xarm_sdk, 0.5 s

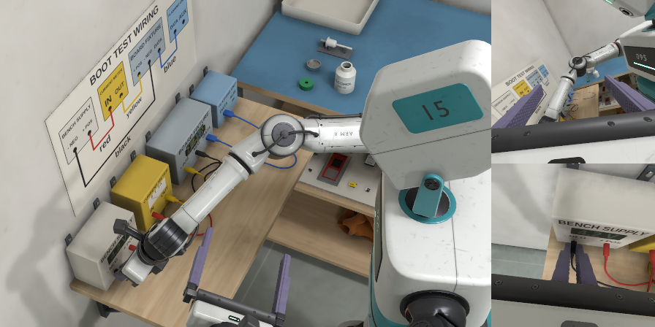R 678 -7 45, 51 -17 -84, -32 -95 0, 11. L 377 145 403, -5 -100 -7, -95 7 -32, 128. Camera 280 835 1427, 9 -65 -75, -99 -12 -1
right.set_servo_cartesian([678.0, -7.1, 45.3, -179.9, -32.8, -19.0])
right.set_gripper_position(74)
left.set_servo_cartesian([376.7, 145.1, 402.9, -102.3, -71.0, -171.4])
left.set_gripper_position(850)

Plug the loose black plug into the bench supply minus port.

right.set_servo_cartesian([693.7, -12.6, 46.3, -179.6, -34.3, -18.7])
right.set_gripper_position(1)
left.set_servo_cartesian([378.6, 145.0, 402.2, -102.4, -71.1, -171.3])
